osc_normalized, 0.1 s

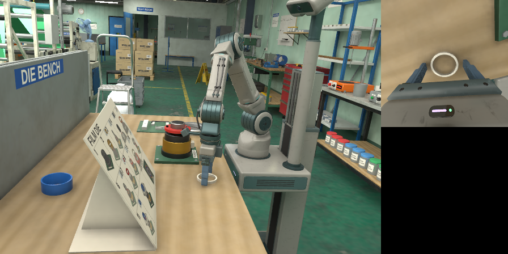R 333 377 14, 0 0 -100, -29 -96 0, 92. Base. Camera 499 1352 471, -10 -96 -28, -99 8 6

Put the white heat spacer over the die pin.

[0.000, 0.000, 0.000, -0.004, 0.006, 0.000, 0.05, 0.000, 0.000, 0.000]
